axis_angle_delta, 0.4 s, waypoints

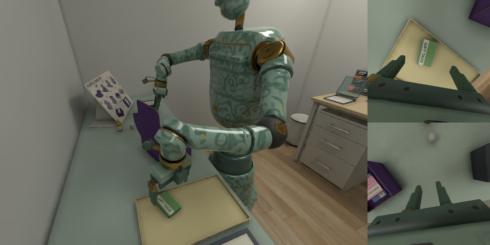R 450 -159 936, 26 -1 -96, -2 -100 0, 35. L 529 393 890, 5 -16 -99, -92 -40 2, 110. Base. Camera 616 762 1314, -30 -83 -46, -94 35 -1

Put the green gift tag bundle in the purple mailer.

right position: 0.0 0.0 0.0
left position: 0.4 0.0 -0.6; rotation: 0.17 -0.24 -0.96 2.5
base: 0.0 0.0 0.0
